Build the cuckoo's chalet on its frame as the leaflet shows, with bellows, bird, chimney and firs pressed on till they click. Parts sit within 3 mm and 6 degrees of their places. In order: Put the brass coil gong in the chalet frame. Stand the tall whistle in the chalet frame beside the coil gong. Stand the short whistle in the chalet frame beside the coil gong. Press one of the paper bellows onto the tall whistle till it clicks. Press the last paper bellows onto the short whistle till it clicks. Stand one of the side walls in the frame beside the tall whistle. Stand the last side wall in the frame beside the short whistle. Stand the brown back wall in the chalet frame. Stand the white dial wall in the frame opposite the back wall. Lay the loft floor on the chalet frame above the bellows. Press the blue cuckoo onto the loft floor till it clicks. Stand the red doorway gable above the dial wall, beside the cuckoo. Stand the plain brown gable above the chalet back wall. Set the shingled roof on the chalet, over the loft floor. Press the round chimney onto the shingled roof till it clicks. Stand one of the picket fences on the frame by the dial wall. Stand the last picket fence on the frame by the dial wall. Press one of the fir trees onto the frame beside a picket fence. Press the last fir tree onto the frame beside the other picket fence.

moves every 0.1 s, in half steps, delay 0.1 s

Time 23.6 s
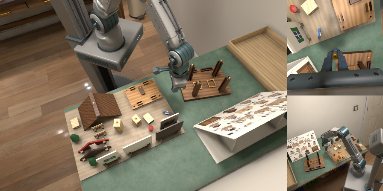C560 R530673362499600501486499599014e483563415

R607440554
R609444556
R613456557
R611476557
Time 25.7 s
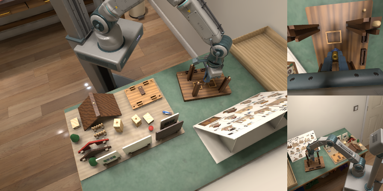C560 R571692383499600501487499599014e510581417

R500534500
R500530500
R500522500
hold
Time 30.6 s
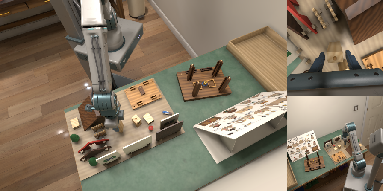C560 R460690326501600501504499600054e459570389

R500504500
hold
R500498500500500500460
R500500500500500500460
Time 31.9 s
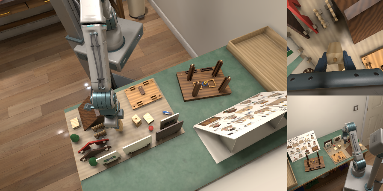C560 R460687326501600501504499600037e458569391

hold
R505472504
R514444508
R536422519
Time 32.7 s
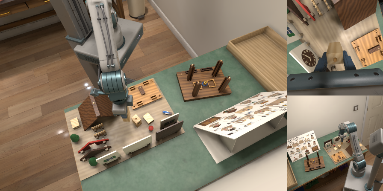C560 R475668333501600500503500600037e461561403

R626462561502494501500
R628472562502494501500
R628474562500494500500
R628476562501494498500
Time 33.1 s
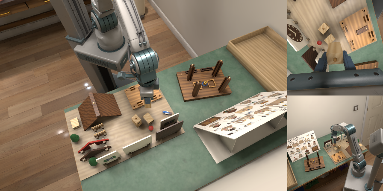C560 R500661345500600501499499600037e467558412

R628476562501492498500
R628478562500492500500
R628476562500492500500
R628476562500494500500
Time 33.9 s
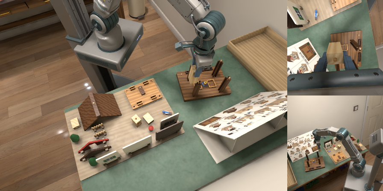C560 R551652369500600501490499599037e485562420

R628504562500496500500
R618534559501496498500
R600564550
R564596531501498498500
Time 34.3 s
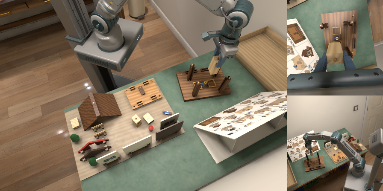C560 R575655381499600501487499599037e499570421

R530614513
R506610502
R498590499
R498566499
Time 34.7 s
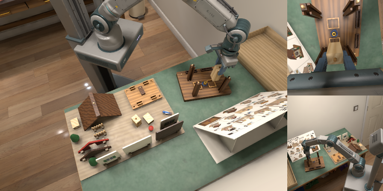C560 R581676384500600501486498599037e509580419

R498546499
R498524499
hold
hold
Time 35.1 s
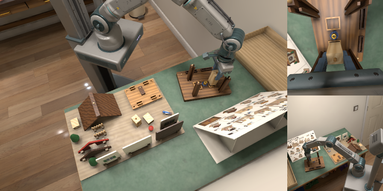C560 R581684384500600501486499599037e512583418

hold
R500510500
R500518500
R500524500
R502518499
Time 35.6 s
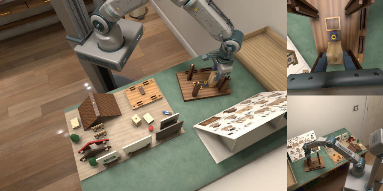C560 R581686384500600501486499599037e512584417

R500510500
R500504500
hold
hold
R500500500500500500510
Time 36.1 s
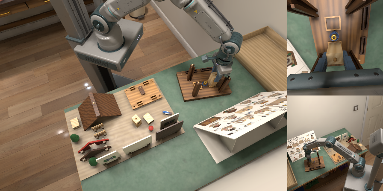C560 R581688384500600501486499599037e513585417

R500500500500500500506
hold
hold
R500486500
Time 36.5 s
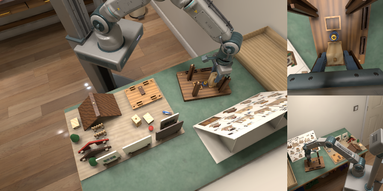C560 R581688384500600501486499599043e513585417

R500458500
R491428495
R477406487500498500500
R448412472500496500500
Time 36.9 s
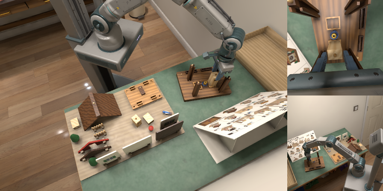C560 R581681383500600501486499599043e511582418

R413432454500490500500
R384464440499486502500
R374488432499482502500
R373506434500480500511
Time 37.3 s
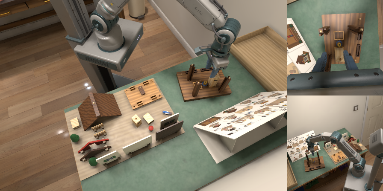C560 R565667376500600501481499598043e498571417

R375514435500478500500
R373518434500476500500
R375520435499474502500
R373522434499474502500
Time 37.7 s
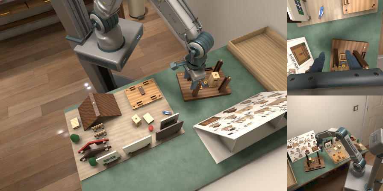C560 R540669363501600501466499594054e485565413

R373522434500474500500
R373522434500476500500
R373522434498476499500
R377522436498478501500
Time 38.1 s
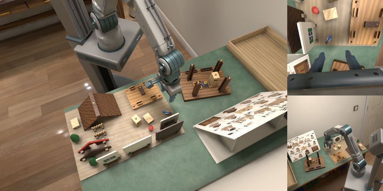C560 R515674350501600501450499587054e473563407

R376522437499480502500
R387528443500484500500
R406536452500488500500
R433544466500492500500
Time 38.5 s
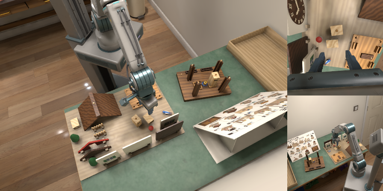C560 R491679338501600501438500579054e463564399

R462548479
R484538491
R496520499
hold
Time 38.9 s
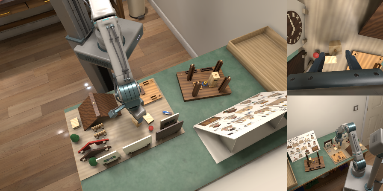C560 R481687333501600501435500576054e460568393

R500500500
hold
R500502500
R500518500
R500536500
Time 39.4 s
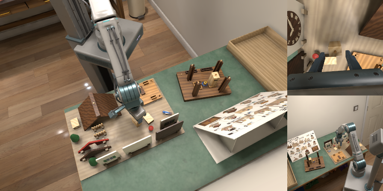C560 R481688333501600501436500576054e460568392

R498542499
R501534498
R500520500
hold
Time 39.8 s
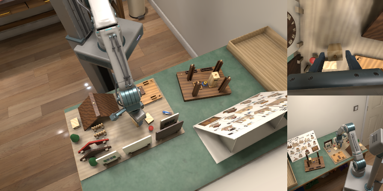C560 R481695333501600501436500576054e461572389

hold
R500500500500500500460
R500500500500500500460
R500500500500500500462
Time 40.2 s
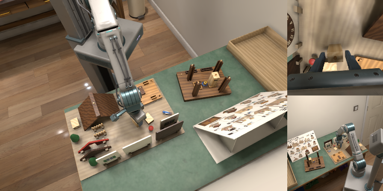C560 R481696333501600501436500576038e462572388

hold
R500498500
R500490500
R500480500
R500474500e506488516
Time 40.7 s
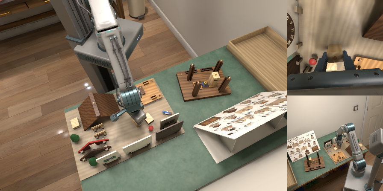C560 R481695333501600501436500576037e462572388

R500476500e506488516
R502484501e504492509
Re499496502
hold
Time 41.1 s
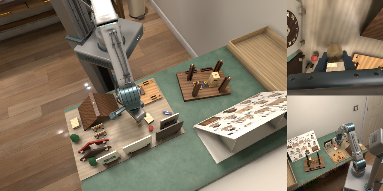C560 R481691333501600501436500576037e462570391

hold
hold
R507476506500502500500
R519454512500504500500
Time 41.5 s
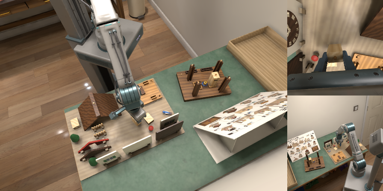C560 R481691333501600501436500577037e462570391

R542440527499506502500
R566442540500510500500
R589446553500516500500
R601450560500520500500
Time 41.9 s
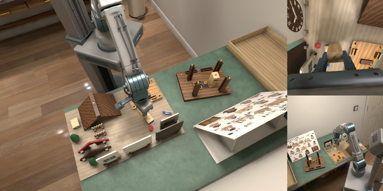C560 R491680338500600500440500580037e464565399

R606454566500522500500
R608454566500524500500
R606452564501526498500
R608452564501528498500
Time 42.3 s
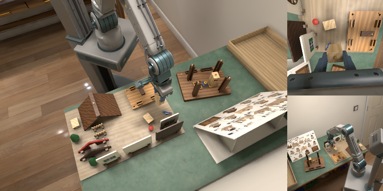C560 R512670351500600500454500589037e471560409

R608454566500528500500
R608456566500526500500
R608458566500524500500
R608464564502524499500
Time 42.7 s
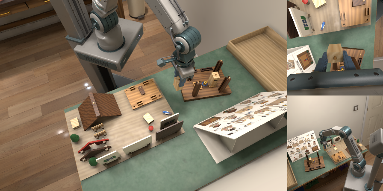C560 R533661364500600499471501596037e478559417

R612476567502522499500
R610496567500518500500
R594534558500512500500
R569574543500506500500
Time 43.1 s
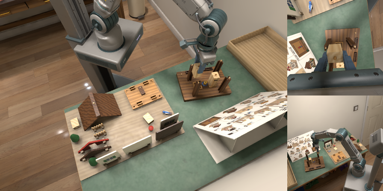C560 R555657377499600500485500599037e487562421

R538602521
R515608506
R500598500
R498582499
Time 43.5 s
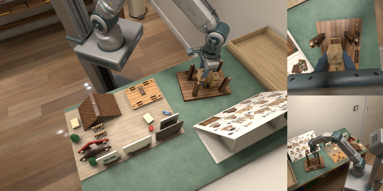C560 R562677381499600500486500599037e498570419

R498558499
R498540499
R500520500
R500508500
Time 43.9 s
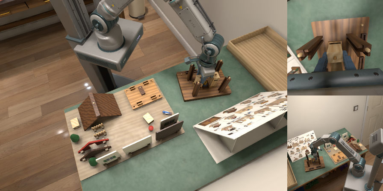C560 R562688381500600500486500599037e502575416

hold
hold
R500508500501500498500
R500518500
R498522499501502498500
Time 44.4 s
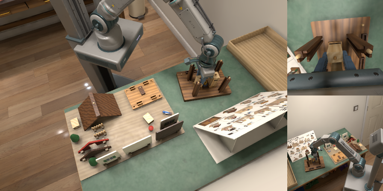C560 R562689381500600500486500599037e503575416

R500520500
hold
hold
R500500500
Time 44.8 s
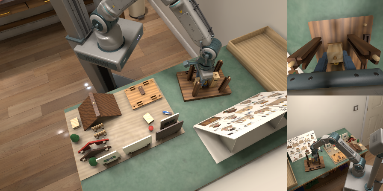C560 R562693381501600500487500599037e504577415

hold
hold
R500500500500500500510
R500500500500500500506
hold
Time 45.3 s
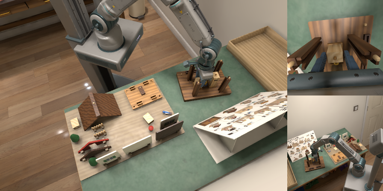C560 R562693381501600500487500599046e504577415

hold
R500486500
R500460500
R500430500
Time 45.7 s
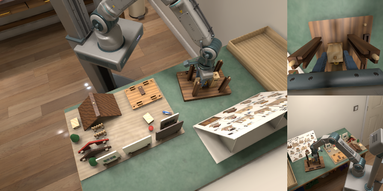C560 R562691381501600500487500599043e504577415

R498406501
R484398491500502500500
R458402471500506500500
R427430450500518500500
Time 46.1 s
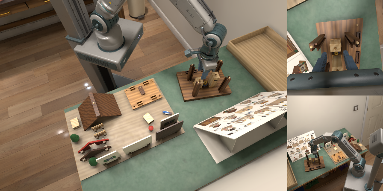C560 R560673380501600500488500599043e497569419

R405470433501532502500
R392508427501544502507
R391532425501552502500
R390540427500556500500
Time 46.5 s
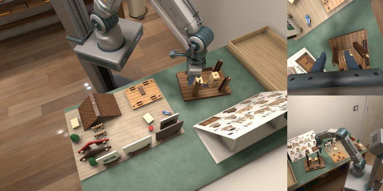C560 R541668367501600500511500599050e487563418

R392546427500560500500
R394548428500562500500
R394550428502562501500
R395548430502556501500
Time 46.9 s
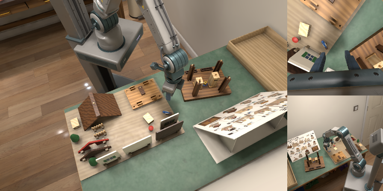C560 R520678353501600500551499586050e482564412

R397550431500550500500
R409552439499542502500
R426556452499532502500
R451554467500520500500
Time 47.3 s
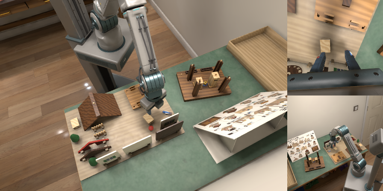C560 R501688340500600501576499565050e480568402

R472550482500510500500
R488538492
hold
hold
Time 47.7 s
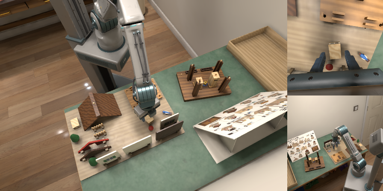C560 R495697337500600501580499560050e480574394

hold
R500500500
R500504500
R500512500
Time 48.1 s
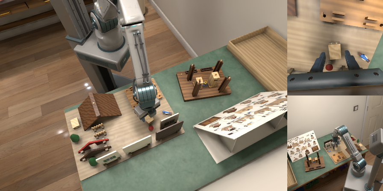C560 R495697337500600501580499560050e480574394

R502524499498500499500
R502534499
R500538500
R500532500
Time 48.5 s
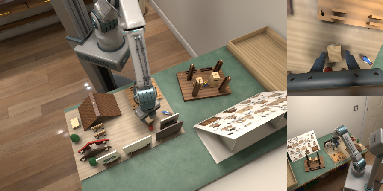C560 R496702337500600500580500560050e481576392

R500524500
hold
R500504500
hold
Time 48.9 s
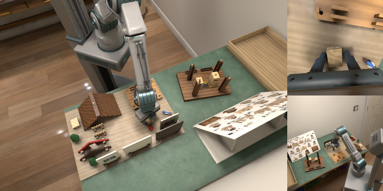C560 R495706337500600500580500560050e482579390

R500500500500498500460
R500500500500498500460
R500500500500500500460
R499500502500502500490
R500494500500500500490
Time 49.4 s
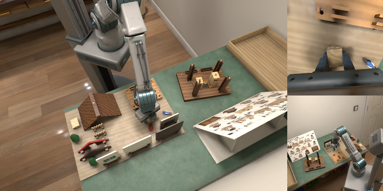C560 R495706337500600500580500560033e482579390

R500484500500500500490
R500478500
R499476502
R500480500
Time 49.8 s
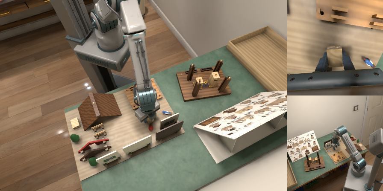C560 R495704337500600500580500560034e481577391

R500488500
hold
hold
R509476505
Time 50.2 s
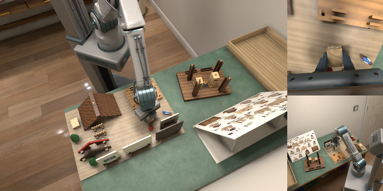C560 R495701337500600500580500560034e481576392

R521450512500502500500
R547432526500506500500
R568436538500510500500
R594440550500514500500
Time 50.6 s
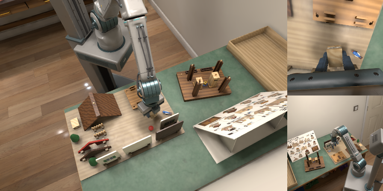C560 R501692340501600500582499558034e481572398

R606440560500518500500
R611442563500520500500
R611442563500522500500
R611444561502524501500
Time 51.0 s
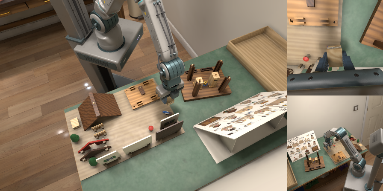C560 R522680351500600500588500547034e488567410

R613442562502524501500
R613444562500524500500
R613444564500524500500
R613446564501524498500
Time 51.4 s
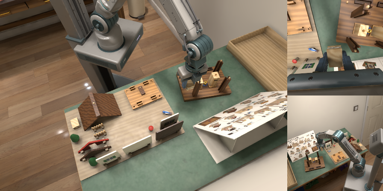C560 R545668364500600500595500532034e494567421

R613450564501522498500
R617462565501518498500
R617480565502516501500
R600518556502512501500e560550522
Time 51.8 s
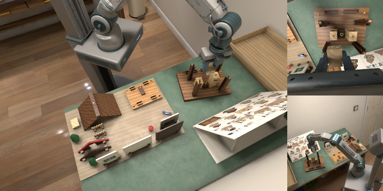C560 R568659376500600500598500518034e502570428

R576556541
R541578522
R516578509
R502562501
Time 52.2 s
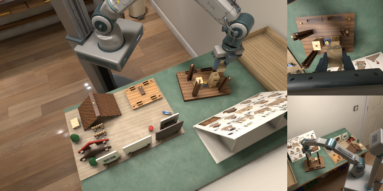C560 R581670383499600501599501514034e513580430

R498546499
R499524498
R498508499
hold
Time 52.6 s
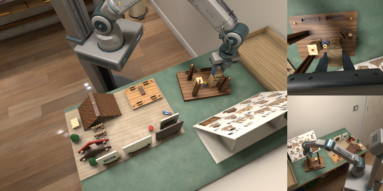C560 R581678383500600501599500514034e516583429

hold
hold
R500508500498502499500
R500516500
R500520500
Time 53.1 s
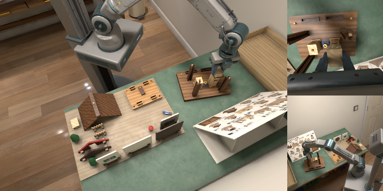C560 R581678383500600500599500514034e516583430

R500518500
R500516500
R500516500
R500516500
